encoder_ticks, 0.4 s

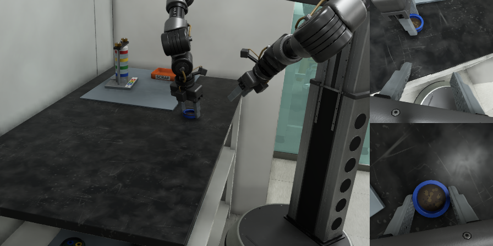R joints 64 19 -113 75 -69 -6 126, 402 -228 799, -28 -13 -95, -40 92 0, 52. L joints 59 9 -122 111 -9 -46 -104, 298 -92 895, 16 -63 -76, -97 -26 0, 62. Torso joints 900. Base. Camera 1145 935 1348, -49 -78 -39, -86 51 4
2772,2262,762,2903,1267,1975,3476,52,2724,2152,656,3313,1946,1524,866,62,900,0,0,2048

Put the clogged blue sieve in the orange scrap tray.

2812,2337,784,3032,1224,1961,3518,46,2724,2150,656,3312,1944,1523,867,62,900,0,0,2048
